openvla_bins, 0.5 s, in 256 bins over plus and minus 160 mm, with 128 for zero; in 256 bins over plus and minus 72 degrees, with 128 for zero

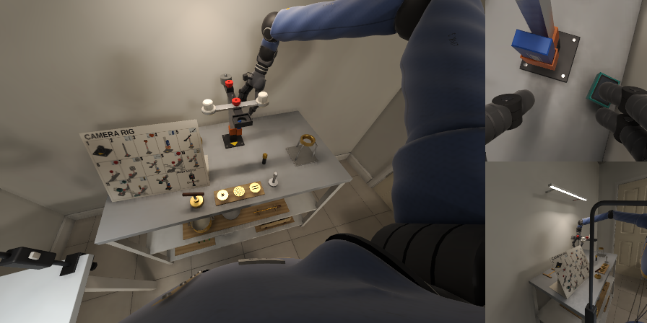R 20 -290 860, -35 72 60, -47 -69 55, 68, tips 0 -46 176, 15 44 178, -15 45 178. Base. Camera 660, 0 -62 -79

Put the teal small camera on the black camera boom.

90 128 184 123 140 163 113 128 128 128 128 128 128 128 128 128 128 128 128
